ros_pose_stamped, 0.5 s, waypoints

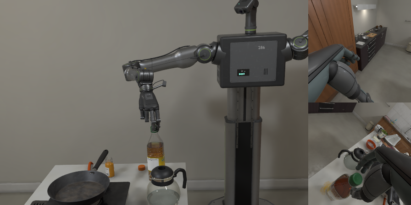R 525 -542 1133, -1 -1 -100, 97 23 -1, 51, tips 18 21 148, 29 90 149, 7 90 149, -12 48 78, -25 47 71. L 434 414 1534, 49 -24 -84, -62 -77 -15, 114, tips 18 13 147, 25 -124 148, 5 -124 149, -15 -125 145, -33 -123 122. Camera 1987 -414 1656, -96 -8 -27, -7 100 -6
right_pose: {position: {x: 0.5250, y: -0.5419, z: 1.1332}, orientation: {x: -0.621, y: -0.784, z: 0.005, w: 0.000}}
right_gripper: {position: 0.0509}
right_thumb: {thumb_x: 0.0176, thumb_y: 0.0214, thumb_z: 0.1482}
right_index: {index_x: 0.0286, index_y: 0.0900, index_z: 0.1493}
right_middle: {middle_x: 0.0074, middle_y: 0.0901, middle_z: 0.1491}
right_ring: {ring_x: -0.0115, ring_y: 0.0479, ring_z: 0.0783}
right_little: {little_x: -0.0251, little_y: 0.0468, little_z: 0.0708}
left_pose: {position: {x: 0.4337, y: 0.4136, z: 1.5341}, orientation: {x: 0.898, y: -0.338, z: 0.282, w: 0.025}}
left_gripper: {position: 0.1142}
left_thumb: {thumb_x: 0.0179, thumb_y: 0.0126, thumb_z: 0.1470}
left_index: {index_x: 0.0251, index_y: -0.1241, index_z: 0.1484}
left_middle: {middle_x: 0.0048, middle_y: -0.1245, middle_z: 0.1491}
left_ring: {ring_x: -0.0149, ring_y: -0.1253, ring_z: 0.1446}
left_little: {little_x: -0.0334, little_y: -0.1230, little_z: 0.1224}

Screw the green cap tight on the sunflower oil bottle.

right_pose: {position: {x: 0.5252, y: -0.5422, z: 1.1337}, orientation: {x: -0.331, y: -0.944, z: -0.001, w: -0.002}}
right_gripper: {position: 0.0508}
right_thumb: {thumb_x: 0.0176, thumb_y: 0.0215, thumb_z: 0.1482}
right_index: {index_x: 0.0287, index_y: 0.0894, index_z: 0.1493}
right_middle: {middle_x: 0.0074, middle_y: 0.0902, middle_z: 0.1491}
right_ring: {ring_x: -0.0116, ring_y: 0.0479, ring_z: 0.0784}
right_little: {little_x: -0.0248, little_y: 0.0468, little_z: 0.0708}
left_pose: {position: {x: 0.4334, y: 0.4130, z: 1.5344}, orientation: {x: 0.898, y: -0.338, z: 0.282, w: 0.025}}
